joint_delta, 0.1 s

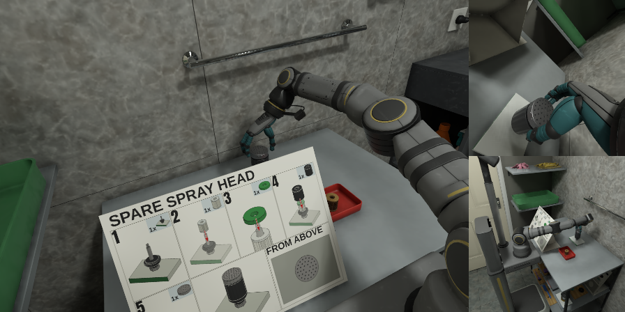R joints 25 77 65 35 -26 78 -78, 624 34 131, 0 0 -100, 16 99 0, 64, tips 13 1 104, 18 77 105, 3 77 106. Torso joints 588. Base. Camera 4 336 575, 79 -28 -55, -40 -91 -10

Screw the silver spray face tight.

R500500500500500500502493t500506500i500494500m500495499 B500500500
